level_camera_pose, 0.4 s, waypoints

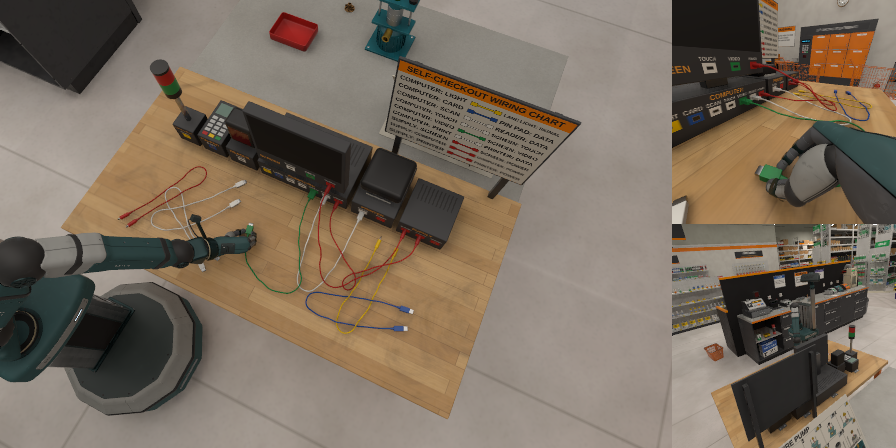R -276 1224 422, 17 77 62, 97 -1 -26, 7, tips 16 31 124, 15 61 125, 7 44 72. Base. Camera 2088, 0 94 35, 100 0 0
R431806356517577562597499474007t500500500i500500500m500500500 B500500500

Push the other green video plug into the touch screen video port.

R431807356528562573593500464000t500509498i501490497m500500496
